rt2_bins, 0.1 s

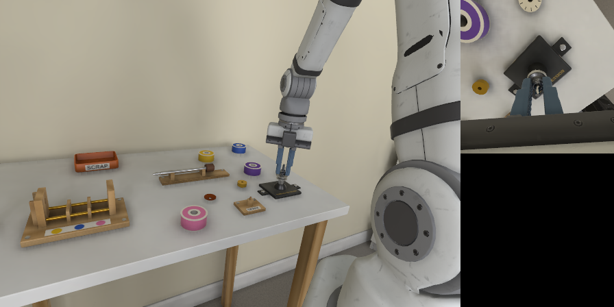R 326 -343 63, 0 0 -100, -95 -30 0, 14. Base. Camera 150 290 324, 45 -83 -34, -86 -50 9

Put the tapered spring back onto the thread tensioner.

0 128 128 128 128 128 128 234 128 128 128
